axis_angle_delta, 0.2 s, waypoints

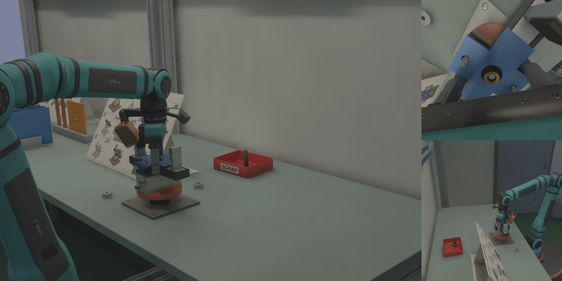R 416 121 121, 0 0 -100, -66 -75 0, 92. Camera -416 -1111 584, 62 74 -26, 76 -65 -4

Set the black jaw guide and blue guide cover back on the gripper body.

position: -0.1 0.0 0.0; rotation: -0.08 -0.21 -0.97 0.4; gripper: 10.5
